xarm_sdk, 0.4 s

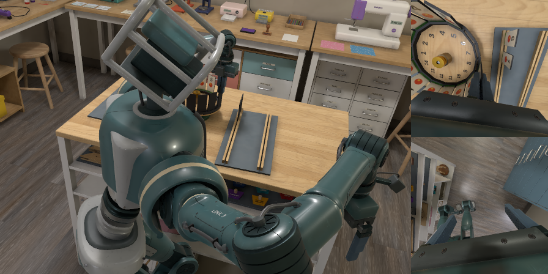R 343 -337 254, 0 0 -100, 0 -100 0, 110. L 396 522 146, -1 1 -100, 74 -67 -1, 3. Base. Camera -115 -772 835, 28 78 -55, 95 -29 7
right.set_servo_cartesian([342.6, -336.9, 253.6, -180.0, 0.0, 0.0])
right.set_gripper_position(850)
left.set_servo_cartesian([395.9, 522.0, 146.2, -179.5, -0.1, 48.0])
left.set_gripper_position(23)
base.move(0.0, 0.0, 0.0)

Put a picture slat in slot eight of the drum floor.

left.set_servo_cartesian([389.9, 526.3, 133.8, -178.6, -0.3, 48.0])
left.set_gripper_position(0)
base.move(-0.2, 0.1, 0.0)
